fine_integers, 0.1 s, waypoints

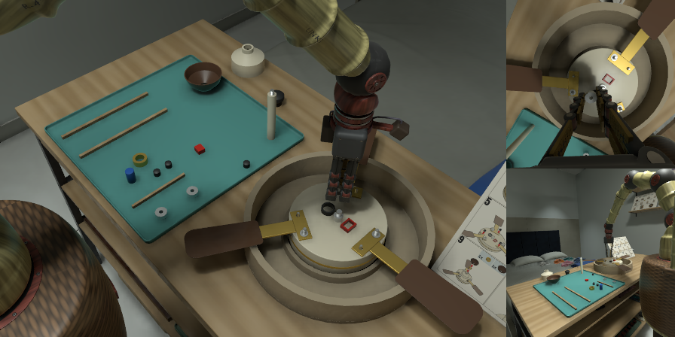R 636 -144 129, 0 1 -100, -73 -68 -1, 23. Base. Camera 135 -542 868, 40 54 -74, 79 -61 -1
63597,-14362,12892,-28737,12467,82,2307,0,0,0

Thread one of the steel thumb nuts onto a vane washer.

64068,-18149,13344,-29213,11454,-104,0,23,31,-3
